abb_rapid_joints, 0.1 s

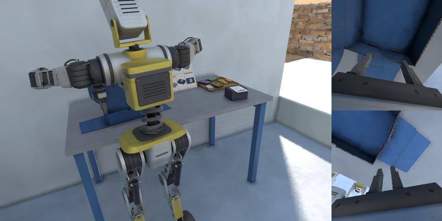R joints 91 51 -102 123 85 -80 31, 356 -176 138, 0 0 -100, 66 -75 0, 21. L joints 81 36 -99 105 79 -79 -18, 410 121 86, 0 0 -100, -100 -3 0, 76. Torso joints 443. Base. Camera -783 276 575, 82 -39 -42, -46 -88 -8
T_ROB_R: MoveAbsJ [91.0,50.8,-101.8,122.8,84.6,-80.4,31.1], vmax, fine, tool0;
T_ROB_R: g_MoveTo 20.5;
T_ROB_L: MoveAbsJ [81.0,35.7,-98.5,104.7,79.5,-78.8,-17.8], vmax, fine, tool0;
T_ROB_L: g_MoveTo 75.8;
Set_torso [442.7];
Set_base [0.0,0.0,0.0];

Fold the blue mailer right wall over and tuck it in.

T_ROB_R: MoveAbsJ [89.3,57.9,-102.2,119.0,83.6,-79.6,35.7], vmax, fine, tool0;
T_ROB_R: g_MoveTo 17.7;
T_ROB_L: MoveAbsJ [80.0,35.3,-99.2,103.5,78.5,-77.6,-18.1], vmax, fine, tool0;
T_ROB_L: g_MoveTo 76.5;
Set_torso [441.9];
Set_base [-0.1,0.0,0.0];
